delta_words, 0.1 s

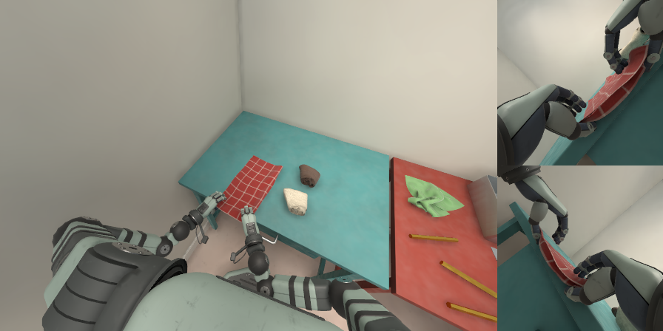R -16 689 269, -13 71 69, -14 -70 70, 26, tips 13 19 104, 17 58 105, 3 58 105, -10 53 103. L -117 684 324, 48 68 55, -44 73 -52, 29, tips 13 -18 104, 18 -59 105, 4 -60 105, -11 -60 102. Base. Head 18 52. Camera 1497, 0 79 61, 100 0 0

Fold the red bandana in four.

R right 1 up 1 tipaway 0 open 2t500499500i500503500m500503500r500505500 L down 2 near 1 tipaway 0 open 1t500500500i500499500m500500500r500499500 B500500500
